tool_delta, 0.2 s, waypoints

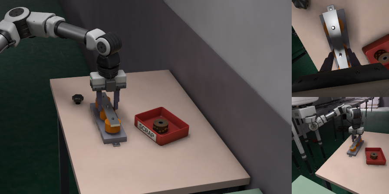R -83 811 1410, 1 100 0, 96 0 29, 44. Camera 882, 3 48 88, 100 -5 0

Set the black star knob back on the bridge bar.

R502499481500500500510
